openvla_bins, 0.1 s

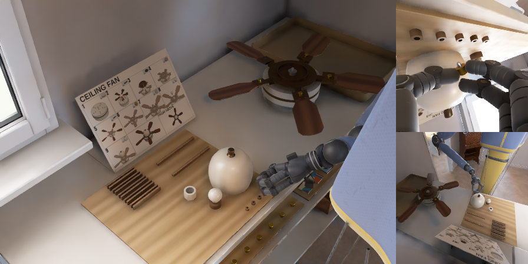R 200 167 1502, -84 41 36, -21 38 -90, 2, tips 0 -15 158, 15 13 160, -15 6 158. Base. Camera 1996, -3 -75 -66

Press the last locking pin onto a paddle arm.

135 123 134 129 117 144 0 128 128 128 128 128 128 128 128 128 128 128 128
